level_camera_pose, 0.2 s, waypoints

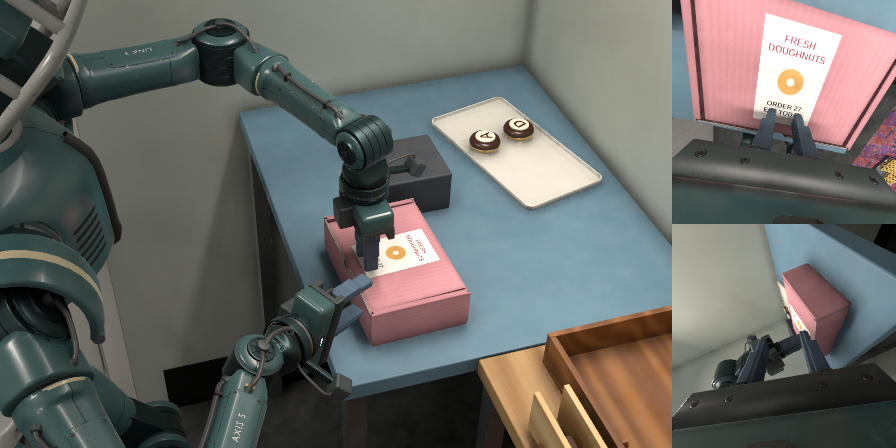R 17 930 942, 61 21 76, -24 97 -8, 44. L 35 982 1086, 2 100 1, 31 0 -95, 23. Base. Camera 1877, -1 65 76, 100 1 0
R504732486561521576476597492044 L509746522502600501531500405023 B500500500

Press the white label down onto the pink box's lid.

L509742522502600501531501405029
